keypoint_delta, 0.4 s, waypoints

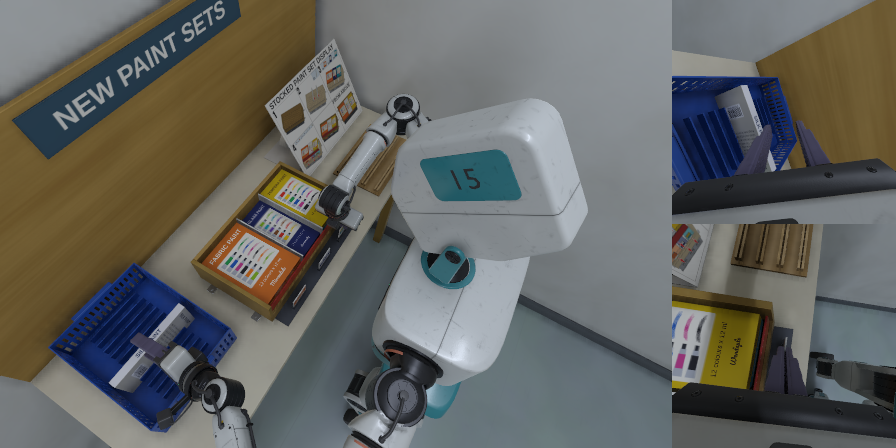R 80 993 601, 18 94 30, 87 0 -50, 2. L -378 865 191, -81 40 43, -26 -90 34, 45. Base. Camera 1057, 5 85 52, 100 -5 0

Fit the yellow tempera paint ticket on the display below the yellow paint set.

R500505501503500496495500500 L500500500 B500500500
